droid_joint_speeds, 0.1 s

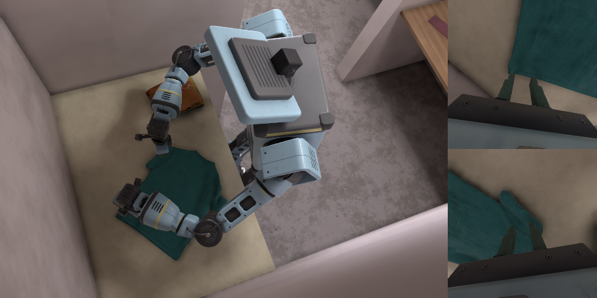R joints 67 10 -82 82 60 -83 -119, 420 19 64, 0 10 -100, 16 -98 -10, 29. L joints 64 33 -60 73 55 -83 -95, 561 270 92, 13 2 -99, -79 61 -9, 32. Torso joints 511. Base. Camera 381 623 1670, -13 -35 -93, -99 10 11

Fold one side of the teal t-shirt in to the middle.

[0.06, -0.03, -0.12, -0.07, 0.05, 0.05, -0.68, 0.74, 0.00, 0.00, 0.00, 0.00, 0.00, 0.00, 0.00, 0.71, 0.000, 0.000, 0.000, 0.00]
